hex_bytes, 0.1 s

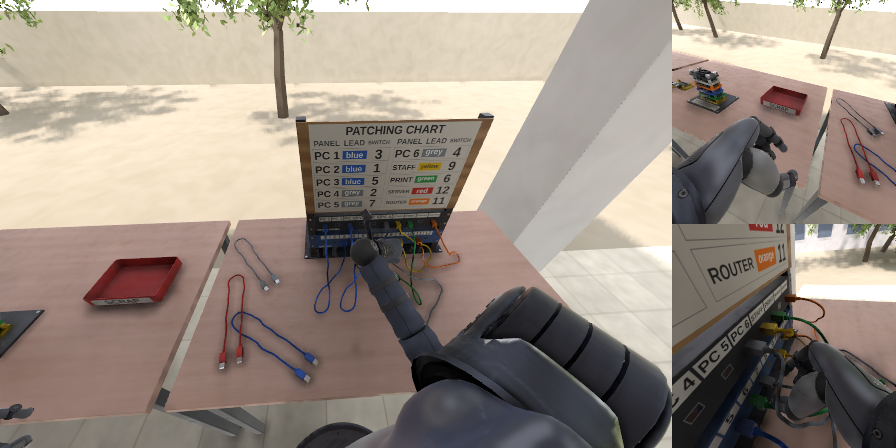R 165 577 528, -6 76 65, 100 0 9, 16, tips 15 25 124, 15 69 125, 6 44 70, -10 40 65, -21 39 57. L -501 477 47, 47 77 44, 68 0 -73, 17, tips 15 -24 124, 15 -70 125, 7 -43 74, -10 -40 66, -21 -39 60. Base. Head -35 42. Camera 1471, 0 67 74, 100 0 0

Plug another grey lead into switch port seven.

80E80578B89281C758C0C8008008008008008008007FC80D800800800800800800800800800800800800D208008008008008008008008008008008008008008008007FB8007FE800800
